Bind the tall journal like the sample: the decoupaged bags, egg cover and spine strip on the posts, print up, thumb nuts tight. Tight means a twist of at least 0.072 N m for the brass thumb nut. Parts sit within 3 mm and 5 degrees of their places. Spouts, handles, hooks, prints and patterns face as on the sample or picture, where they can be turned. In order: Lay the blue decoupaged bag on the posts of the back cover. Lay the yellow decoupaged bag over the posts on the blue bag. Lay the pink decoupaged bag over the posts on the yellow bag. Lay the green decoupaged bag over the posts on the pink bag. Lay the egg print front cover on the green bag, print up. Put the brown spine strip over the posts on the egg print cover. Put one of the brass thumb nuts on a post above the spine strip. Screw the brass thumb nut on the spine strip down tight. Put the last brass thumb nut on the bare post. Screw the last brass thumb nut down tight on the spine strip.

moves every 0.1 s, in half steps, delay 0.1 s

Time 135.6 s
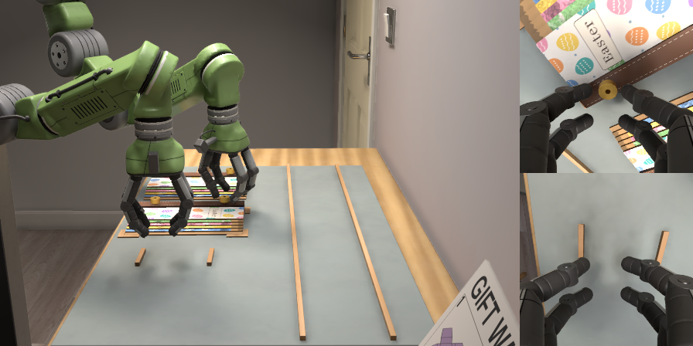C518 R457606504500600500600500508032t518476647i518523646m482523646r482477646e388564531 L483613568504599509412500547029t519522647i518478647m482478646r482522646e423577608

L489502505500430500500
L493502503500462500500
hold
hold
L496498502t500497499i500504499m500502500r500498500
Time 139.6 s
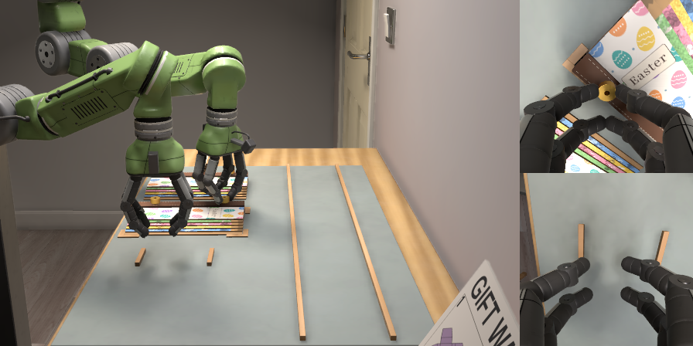C518 R457606504500600500600500508032t518476647i518524646m482523646r482477646e388565531 L478614567494600507427500431014t519515646i518485646m482493643r482506643e421555610

L496500502500498500500t500493498i500510497m500503499r500497499
L496500502500492500500t500498499i500504499m500501500r500499500
L495498498500472500500t500501500i500499500m500499500r500501500
L494496496500448500500t500501500m500499500r500501500
L494494492500418500500t500502500i500499500m500498500r500502500
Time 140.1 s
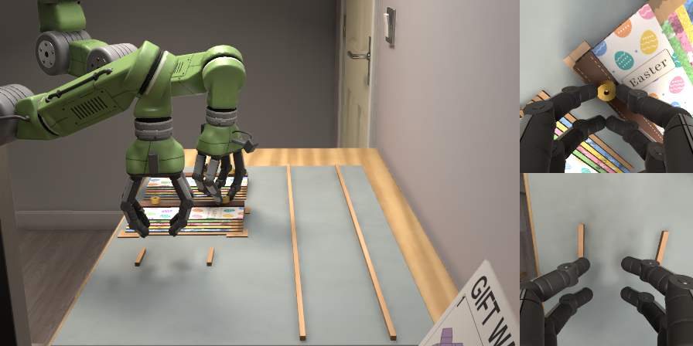C518 R457606504500600500600500508032t518476647i518523646m482523646r482477646e388565531 L477614567492599507438500422017t519516646i518483647m482492643r482507643e421556610

L494494487500398500500t500503500i500498500m500497500r500503500
L496496486500388500500t500505500i500495500m500492501r500508501
L498498487500386500500i500495499m500490502r500510502
L503498488499388498500t500502500m500491502r500510502
L506498488499388498500i500499500m500493502r500507502
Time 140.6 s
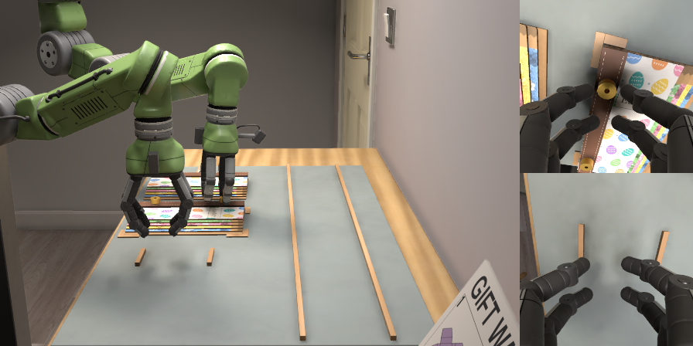C518 R457606504500600500600500508032t518476647i518524646m482523646r482477646e388565531 L477613563490599498528501404027t519522646i518479646m482484645r482515645e422561610

L506498490500386500500r500505501
L509498491500386500500r500503501
L513500494500388500500
L514500496500388500500m500499500
L513498500500386500500
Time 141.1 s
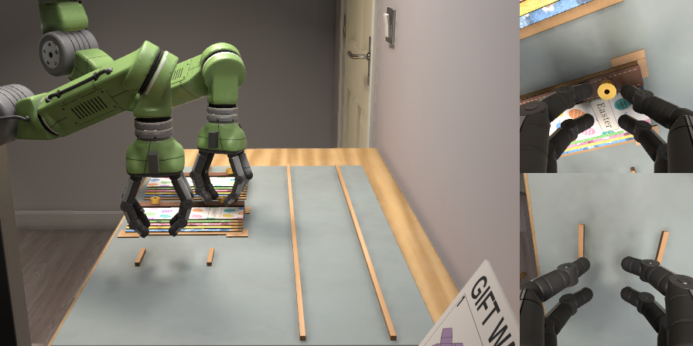C518 R457606504500600500600500508032t518476647i518523646m482523646r482477646e388565531 L480613560497600491597501475028t519522646i518478647m482479646r482521646e421569611

L512498503499386498500
L512498507499386498500
L511500510500388500500
L510498511500388500500
L508498512500386500500
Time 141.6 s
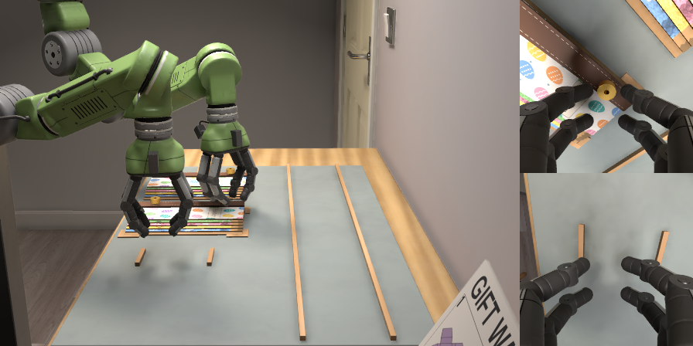C518 R457606504500600500600500508032t518476647i518523646m482523646r482477646e388565531 L484613561507600493571500571028t519522646i518478647m482478646r482522646e421573611

L505498515500386500500
L501498517500388500500
L497500517500386500500
L496498515500386500500
L492500515500388500500
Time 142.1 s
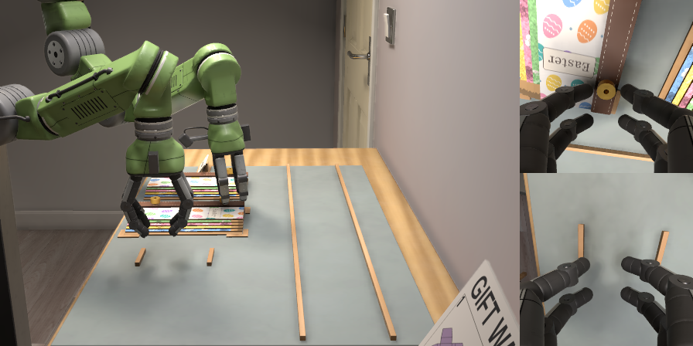C518 R457606504500600500600500508032t518476647i518523646m482523646r482477646e388565531 L485613565510600502484500599028t519522646i518478647m482478646r482522646e421575609

L491498513500388500500
L488500512500388500500e506494495
L487500510500390500500
L486502507500408500500
L488504503500432500500
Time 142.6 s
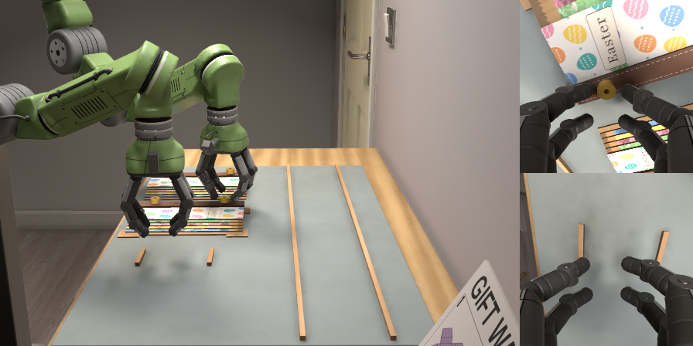C518 R457606504500600500600500508032t518476647i518523646m482523646r482477646e388564531 L482613568503600509404500529028t519522646i518478647m482478646r482522646e423575608

L493502503500462500500
hold
hold
hold
L498498501500502500500t500496500i500505500m500504500r500495500
L500498500500504500500
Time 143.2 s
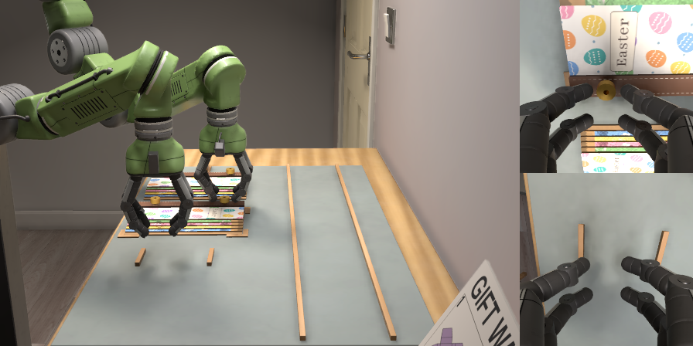C518 R457606504500600500600500508032t518476647i518524646m482523646r482477646e388564531 L481614569500600510400500506028t519522646i518478647m482478646r482522646e423575608

L500498500500506500500t500496500i500505500m500504500
L498500501500510500500t500496500i500505500m500504500r500495500
L501500502500528500500t500496500m500504500
L504498500500552500500t500499500i500502499m500501500r500499500
L508498498500580500500t500498499i500507497m500503499r500496498
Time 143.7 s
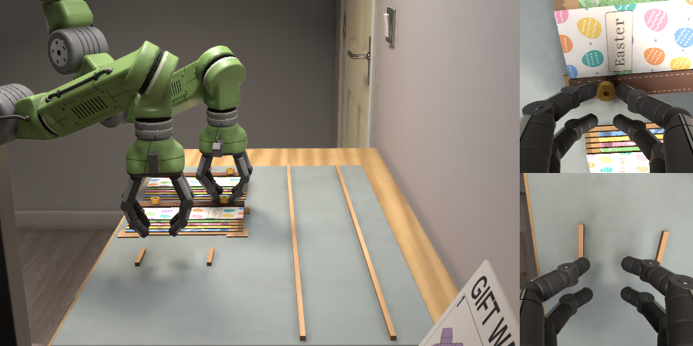C518 R457606504500600500600500508032t518476647i518523646m482523646r482477646e388564531 L481614568501599510401500517017t519516647i518483647m482484646r482515647e423575608

L511500495500602500500t500494497i500512495m500508497r500492496
L509500491500612500500t500492496i500515494m500511495r500489495
L508498489499614498500i500514495
L505498487498612501500t500492497m500505498
L501498488500612500500
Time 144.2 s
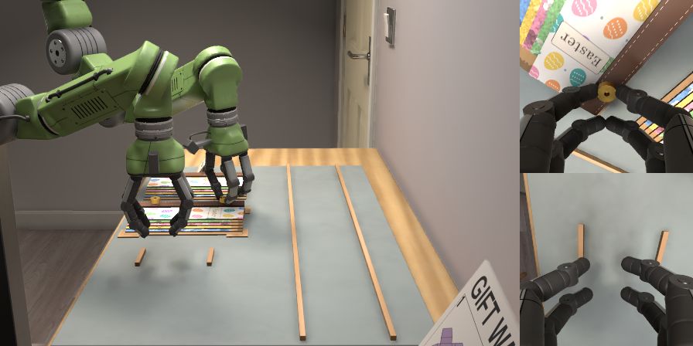C518 R457606504500600500600500508032t518476647i518524646m482523646r482477646e388564531 L484614566508599506443499582014t519515646i518485646m482492643r482507643e422576609

L498498487500614500500
L496498486500614500500
L491498486500612500500
L490498489500612500500
L487498491500614500500
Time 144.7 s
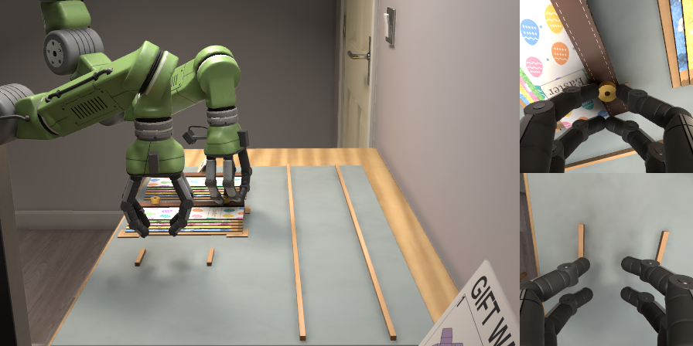C518 R457606504500600500600500508032t518476647i518523646m482523646r482477646e388564531 L484614562509600495551500586014t519516646i518486646m482493643r482506642e421575610

L486498493498612501500
L485498496498612501500
L482498500500614500500
L484498503500614500500
L483498506500612500500
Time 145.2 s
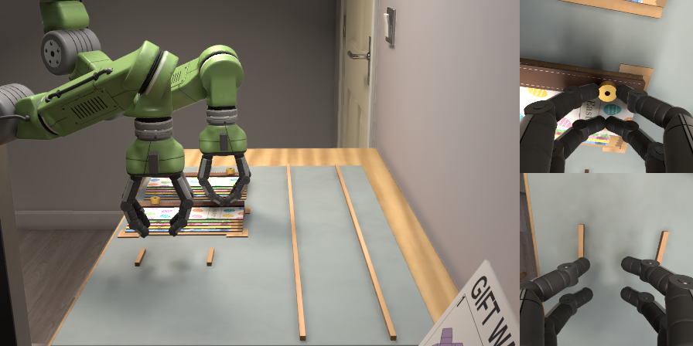C518 R457606504500600500600500508032t518476647i518523646m482523646r482477646e388564531 L481614560500600490600500500014t519516646i518486646m482493643r482506642e421572611

L485498510500612500500
L487498510500614500500
L488498512500614500500
L492498515500612500500
L494498516500614500500
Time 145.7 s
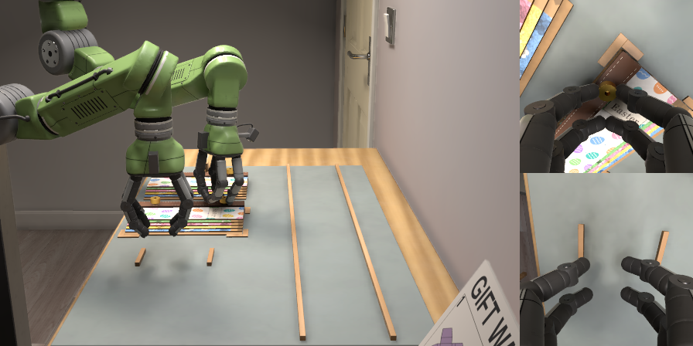C518 R457606504500600500600500508032t518476647i518523646m482523646r482477646e388564531 L477614562492600494559500420014t519516646i518486646m482493643r482506642e421566611

L497498517500614500500
L499498516500612500500
L502498514500610500500
L503498512500592500500
L502498510500570500500
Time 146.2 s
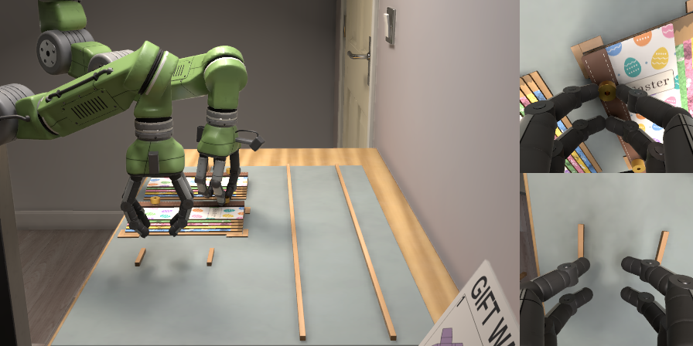C518 R457606504500600500600500508032t518476647i518523646m482523646r482477646e388564531 L477614566491599505452500412014t519516646i518485646m482493643r482506642e421559610

L500498504500540500500i500511496m500501500r500499500
Lt499493498i500509497m500500501r500500501
Li500511496m500501500r500498500
Li501510496m500501500r500499500
Lt500497499i500506498m500499500r500501500
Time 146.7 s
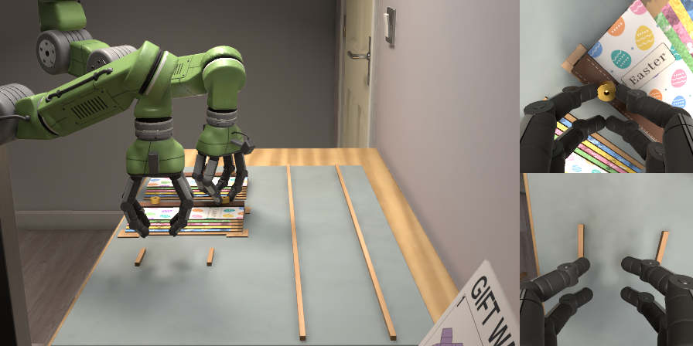C518 R457606504500600500600500508032t518476647i518524646m482523646r482477646e388564531 L478614567493599508426500432015t519515646i518485647m482492644r482507643e421557610

L496498502500498500500t500499499i500502499r500501500
L496498502500492500500t500501500i500499500
L496496500500472500500t500501500m500499500r500501500
L494494496500448500500t500502500i500499500m500498500r500502500
L494494492499420498500t500503500i500498500m500497500r500503500
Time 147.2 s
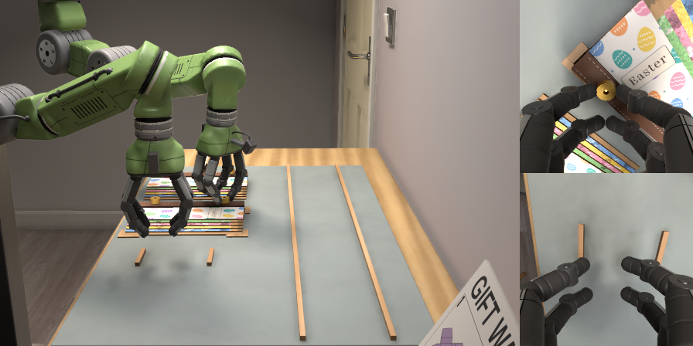C518 R457606504500600500600500508032t518476647i518523646m482523646r482477646e388564531 L477614567492599507433500426018t519516646i518483647m482491644r482507643e421557610

L495496489499398498500t500505500i500495500m500493501r500508501
L496498486498388501500m500491502r500510502
L498498486498388501500m500491502r500510502
L503498488500388500500i500499499r500507502
L506500488502386499500m500496501
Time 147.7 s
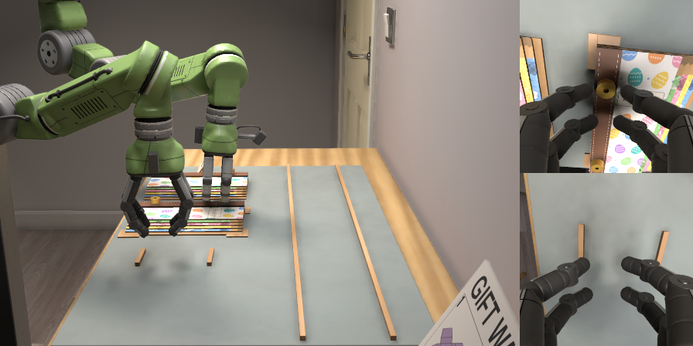C518 R457606504500600500600500508032t518476647i518524646m482523646r482477646e388564531 L476613563490599498515500401028t519522646i518478647m482482645r482517645e422563610

L508498489500386500500r500503501
L509498491500386500500
L511498495500386500500
L512498497499386498500
L513500500499388498500
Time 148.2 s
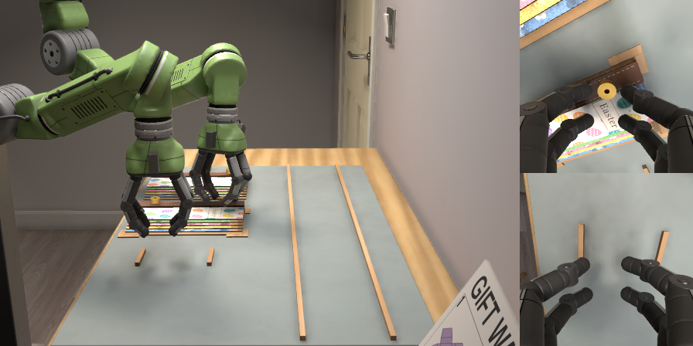C518 R457606504500600500600500508032t518476647i518523646m482523646r482477646e388564531 L479613560496600491593500464028t519522646i518478646m482479646r482522646e422570611

L514500502500388500500
L513498505500386500500
L511498508500386500500
L510498513500388500500
L507500514500388500500
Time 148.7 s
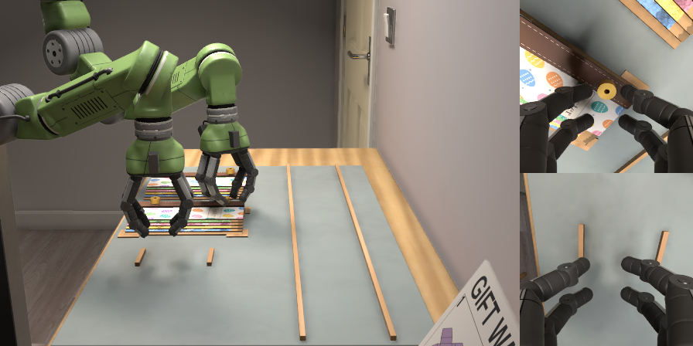C518 R457606504500600500600500508032t518476647i518523646m482523646r482477646e388564531 L483613561506599492578500562028t519522646i518478646m482479646r482522646e421574610

L505498515500386500500
L501498515500386500500
L499498516500388500500
L497498517500388500500
L493500517500386500500
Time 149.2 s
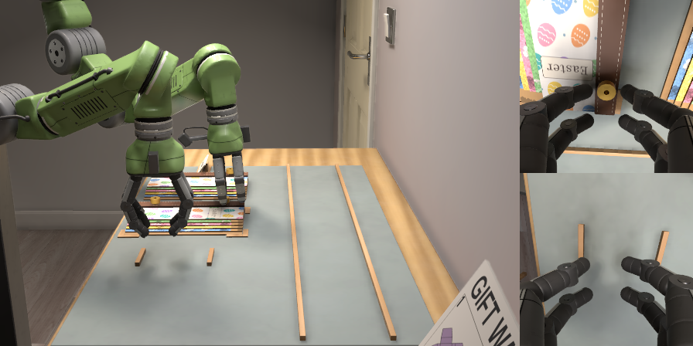C518 R457606504500600500600500508032t518476647i518523646m482523646r482477646e388564531 L485613565510600501487500599028t519522646i518478646m482479646r482522646e422576609

L491498513500386500500
Re502502499 L487500510500388500500e505490496
L486500509502392499500
L486502507500408500500
L489504505500430500500
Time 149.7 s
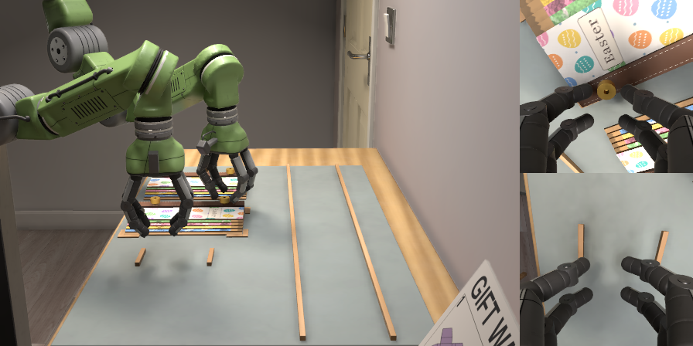C518 R457605504500600500600500508032t518476647i518524646m482523646r482477646e388564531 L482613568504599510408500539028t519522646i518478646m482479646r482522646e423575608

L493502503500462500500
hold
hold
L499498503500500500500
Lt500498500i500502500m500502500r500498500
L498498501500502500500t500492500i500508500m500508500r500492500
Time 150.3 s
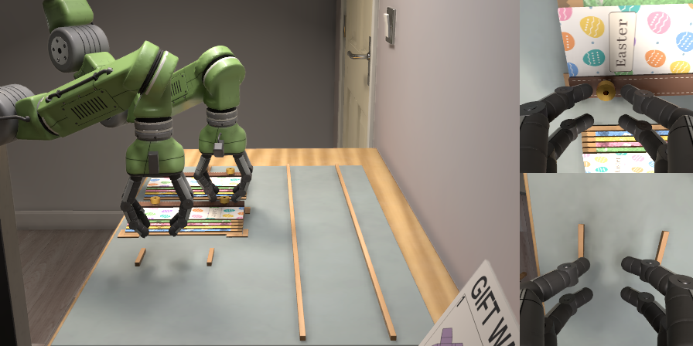C518 R457606504500600500600500508032t518476647i518524646m482523646r482477646e388565531 L481614568500599510400500507028t519522646i518478646m482479646r482522646e423575608

L500500500500504500500t500497500i500503500m500502500r500498500
L500500500500506500500t500495499i500508498m500508498r500492498
L499498503499506498500t500489495i500517493m500516493r500483493
Re502502499 L499496503499506498500t500482492i500525488m500525488r500474488e497494504
L498498501500510500500i500524489
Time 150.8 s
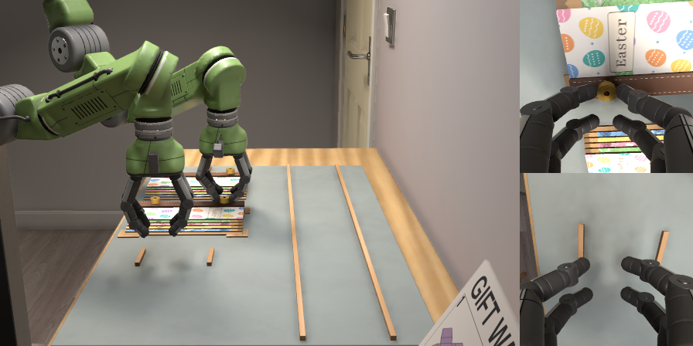C518 R457606504500600500600500508032t518476647i518523646m482523646r482477646e388565531 L481614568501599510401500511016t519516646i518484646m482488644r482512644e423575608

L503498501500528500500i500524489m500514494r500486494
L504498500500552500500t500487495i500520492m500511496r500490496
L508498498500580500500t500492498i500512496m500503500r500497500
L511498495498600501500t500494498i500510497m500501500r500499500
L510498493498608501500t500492497i500511496m500502499r500498499
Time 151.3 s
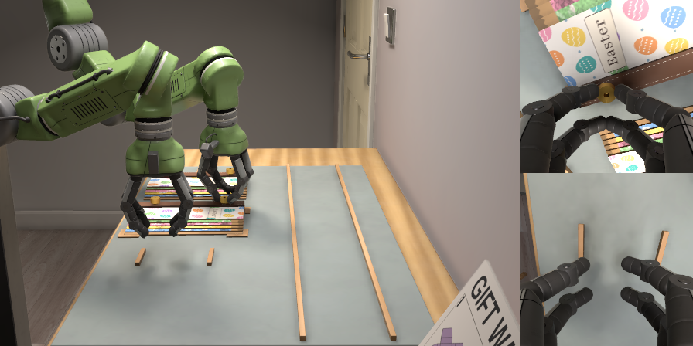C518 R457606504500600500600500508032t518476647i518524646m482523646r482477646e388565531 L482614568504599510408500538013t519514645i518485645m482494642r482506643e422574608

L506498490500610500500t500490496i500514495m500506498r500494498
L506498488500610500500t500488495i500517493m500508496r500492496
L503498488500610500500t500486494i500519492m500511495r500489495
L500498487499612498500t499484493i500521490m500513493r500487493
L496498486499610498500t499483492i500523489m500515492r500485492
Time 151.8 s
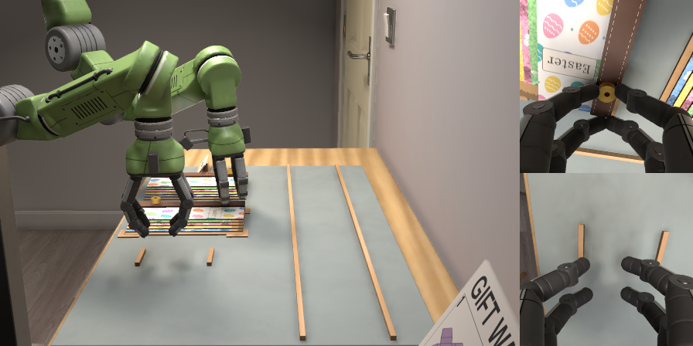C518 R457606504500600500600500508032t518476647i518524646m482523646r482477646e388565531 L485614564510600501492499600014t519515646i518485646m482494643r482506643e421574609

L494498487500610500500
L491498486500610500500r500486492
L488498488498612501500t500483492
L487498491498612501500
L484498494500610500500
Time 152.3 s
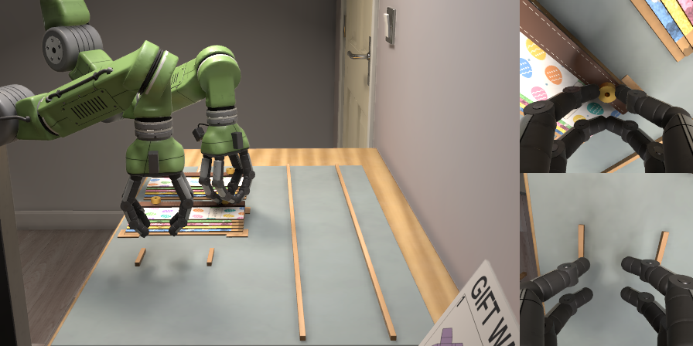C518 R457606504500600500600500508032t518476647i518524646m482523646r482477646e388565531 L484614561507599493574500567013t518515646i518486646m482495643r482505643e420573611

L482498495500610500500
L481498498500610500500
L481498502500612500500
L482498504501612502500
L484498508501610502500
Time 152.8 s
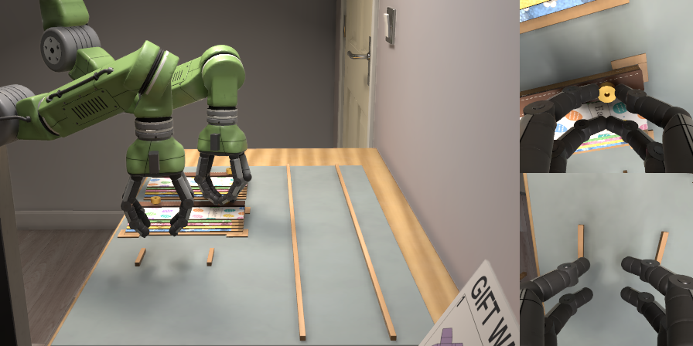C518 R457606504500600500600500508032t518476647i518523646m482523646r482477646e388565531 L480614560497600491592499462013t519515646i518486646m482495643r482505643e421569611

L485498510500610500500
L485498511500612500500
L489498514501612502500
L493498514501606502500
L495498513501590502500
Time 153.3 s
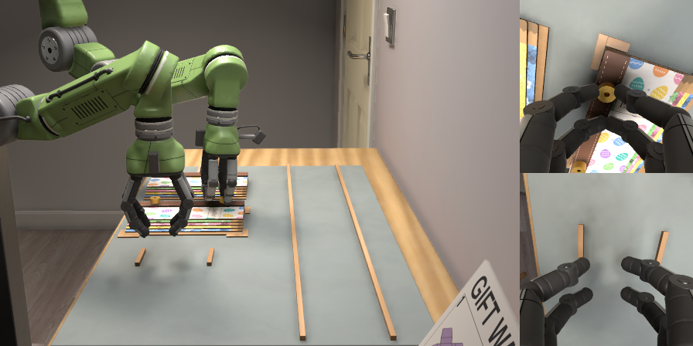C518 R457606504500600500600500508032t518476647i518523646m482523646r482477646e388565531 L477614563491600498525500403013t519514646i518486646m482495643r482505643e422563610

L496500511500568500500
L494500507500538500500
hold
hold
hold
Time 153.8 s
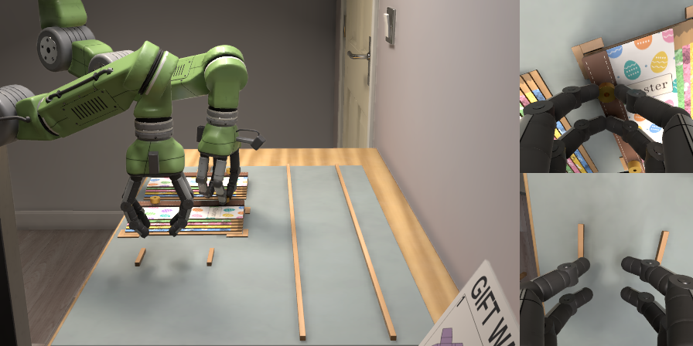C518 R457606504500600500600500508032t518476647i518523646m482523646r482477646e388565531 L477614565491600503465500407013t519514646i518486646m482495643r482505643e422560610

L495500504500516500500
L496500506500532500500
L496500506501538502500
L496500506501536502500
L496500506500522500500
